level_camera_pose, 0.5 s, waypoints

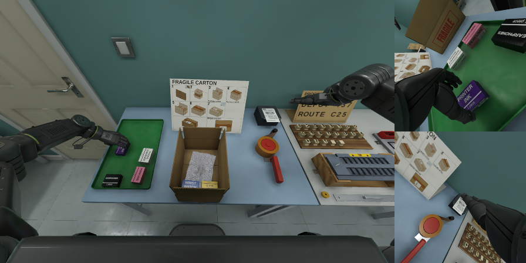R 401 385 370, 0 99 -17, 1 17 99, 24, tips 47 87 62, 22 120 81, 3 129 86, -15 119 85, -33 104 70. L -414 620 386, -9 97 21, -99 -11 9, 64, tips 13 -1 104, 18 -77 105, 3 -78 105, -11 -78 102, -23 -79 90. Base. Head 0 52. Camera 1528, 0 79 61, 100 0 0
R600596342500599483501517599024t500500500i500500500m500500500r500500500l500500500 L397655346491597521401489509064t500500500i500500500m500500500r500500500l500500500 B500500500 E500500

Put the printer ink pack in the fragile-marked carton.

R600596342500599483501517599025t500499501i500499500r499502497 L396663346490597522401488509052t500493500i500505500m500505500r500507500l500508501 E501500
